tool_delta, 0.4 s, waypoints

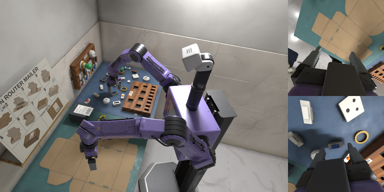R -153 1112 1206, 0 100 0, 83 0 55, 74. L -171 888 492, 0 100 0, -18 0 98, 94. Base. Camera 1162, 5 69 72, 100 -7 0

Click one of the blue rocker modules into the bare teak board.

R500498505500500501500 L500500500 B500500500
